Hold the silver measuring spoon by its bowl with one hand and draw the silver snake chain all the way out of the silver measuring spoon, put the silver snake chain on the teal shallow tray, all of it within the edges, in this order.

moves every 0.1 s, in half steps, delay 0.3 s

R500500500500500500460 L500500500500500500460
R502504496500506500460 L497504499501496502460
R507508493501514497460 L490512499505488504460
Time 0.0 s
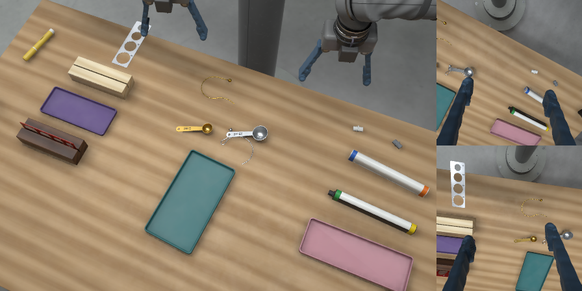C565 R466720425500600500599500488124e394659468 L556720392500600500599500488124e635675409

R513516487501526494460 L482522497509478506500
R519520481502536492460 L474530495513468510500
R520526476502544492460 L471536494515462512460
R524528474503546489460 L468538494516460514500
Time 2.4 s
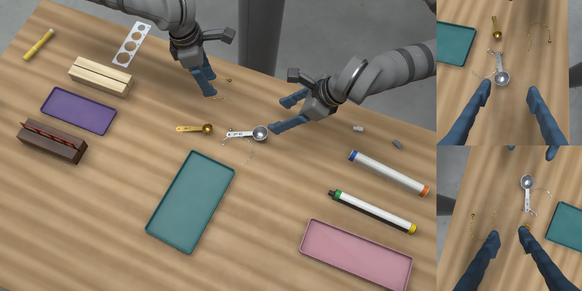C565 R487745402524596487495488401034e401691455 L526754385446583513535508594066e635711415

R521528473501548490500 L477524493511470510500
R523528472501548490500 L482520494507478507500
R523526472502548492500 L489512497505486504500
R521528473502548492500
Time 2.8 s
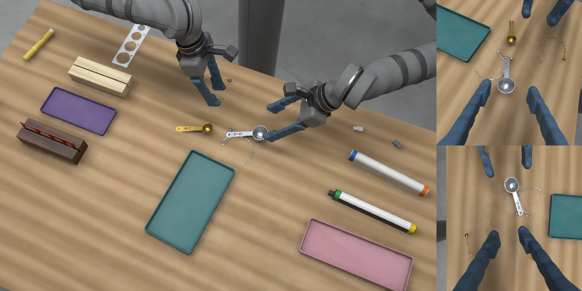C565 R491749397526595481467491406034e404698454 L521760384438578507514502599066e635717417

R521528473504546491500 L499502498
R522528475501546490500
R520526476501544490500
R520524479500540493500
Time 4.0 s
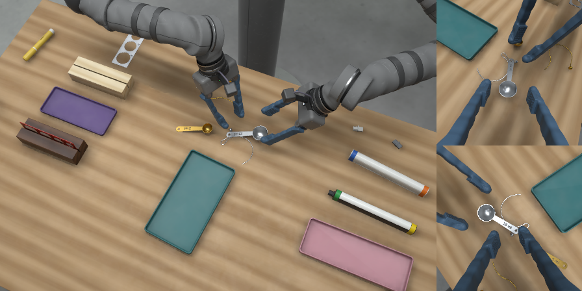C565 R498759388522593470419500441034e413710450 L520761383436577505508500600066e635719418

L491512501
L484524501
L478538502
L477542500e480532503
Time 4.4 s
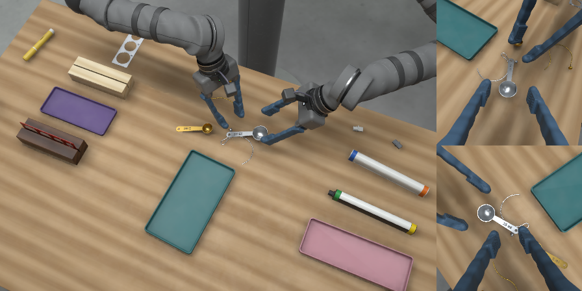C565 R498759388522593470419500442034e413710450 L520762383436577505507500600066e635719418

L480540503
L484534501
L489526502
L493518500498498501500
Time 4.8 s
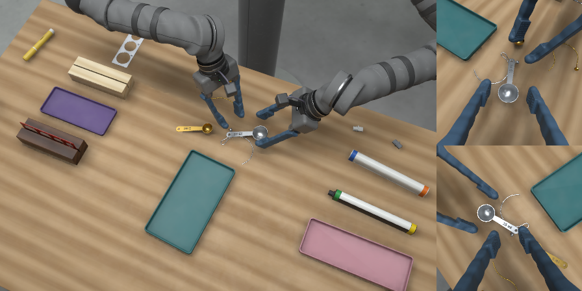C565 R498759388522593470419500442034e413710450 L516768383436577505508500600066e632724418

L496510500
hold
hold
hold
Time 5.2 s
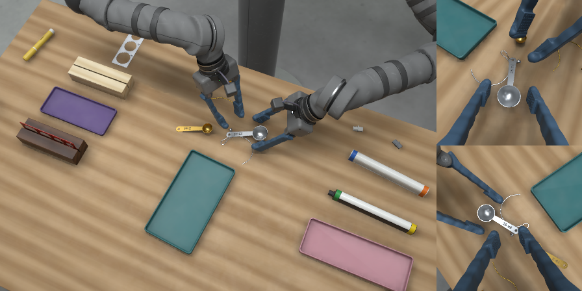C565 R498759388522593470419500442034e413710450 L514772383436577504507500600066e631726419

L500500500500500500460
hold
hold
hold
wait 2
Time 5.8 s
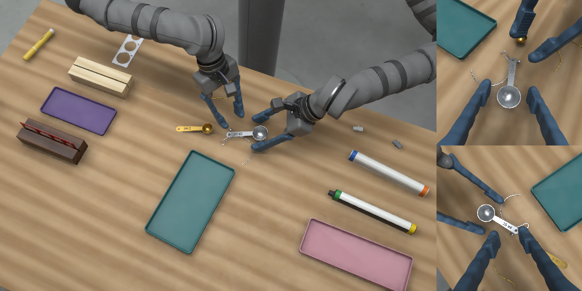C565 R498759388522593470419500442034e413710450 L514772383436577504507500600052e631726419

hold
hold
L503490501510500508500
L504478500519498516500
L506468499528496523500
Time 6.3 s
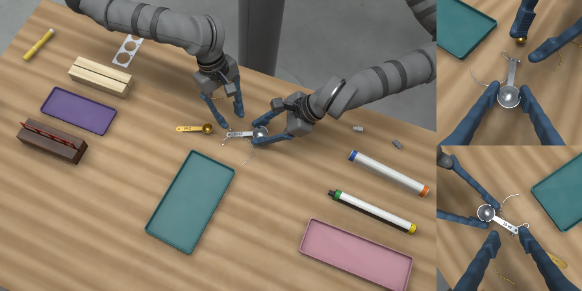C565 R498759388522593470419500442034e413710450 L514772383436577504507500600034e631726419

L507462496531494528500
L510464494535494530500
L514470489535494530500
L522484482531494528500
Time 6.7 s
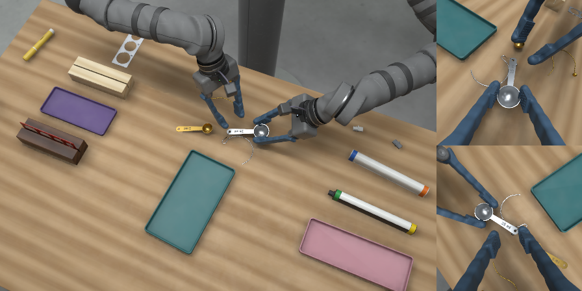C565 R498759388522593469419500442034e413710450 L515768383428568513506488599034e632727421

L528500476524496523500
L531516474518498517500
L529524475511498510500
L520518483
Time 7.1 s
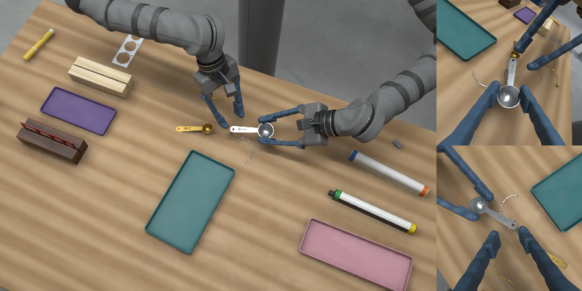C565 R498759388522593469419500442034e413710450 L518764381417552521506470595034e634730424

L511510491
hold
hold
hold
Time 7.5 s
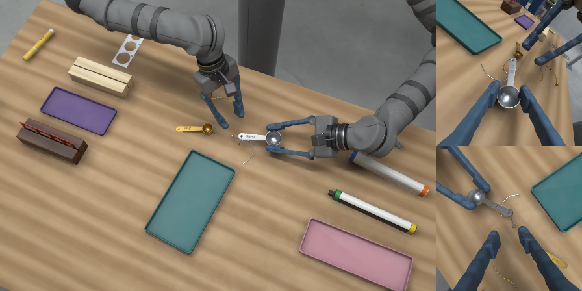C565 R498759388522593470419500442034e413710450 L522767377415547523507466594034e633731425

hold
L500500500501500502500
hold
hold
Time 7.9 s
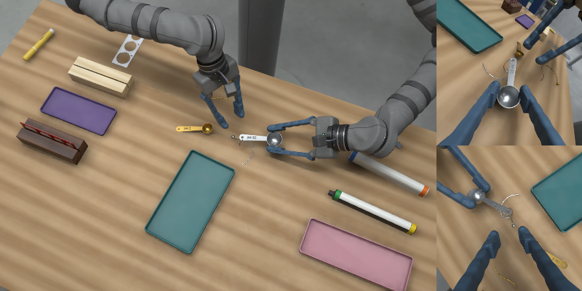C565 R498759388522593470419500442034e413710450 L522767377415547523506466594034e633731425

R502512492500492500500
R505524485500482500500
R508536479500474500500
R509540476500472500500
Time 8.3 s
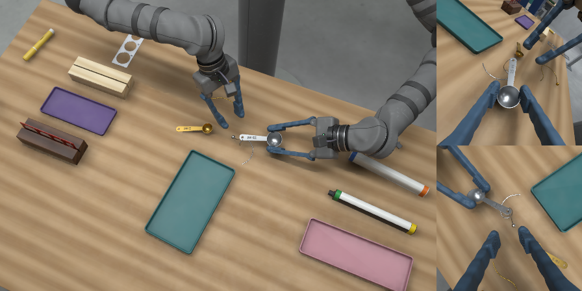C565 R498759388522593470419500442034e413710450 L523767377415547523507466594034e633731425

R509544473500474500500
R509544473500476500500
R512538478
R513530483
